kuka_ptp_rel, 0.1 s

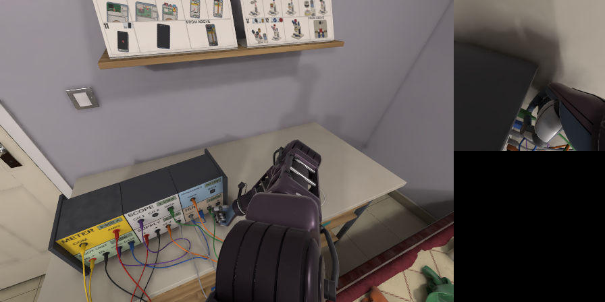R joints 159 102 133 81 -137 -31 21, 309 -433 841, 92 40 -6, -7 1 -100, 0, tips 14 29 90, 16 45 92, 6 37 53, -8 34 48, -18 34 44. Torso joints 770. Base. Head -66 39. Camera 83 -82 1503, 31 -71 -63, -92 -40 0

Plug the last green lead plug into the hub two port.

PTP_REL {A1 -1.24, A2 -0.13, A3 0.79, A4 0.84, A5 1.74, A6 0.18, A7 -2.23}
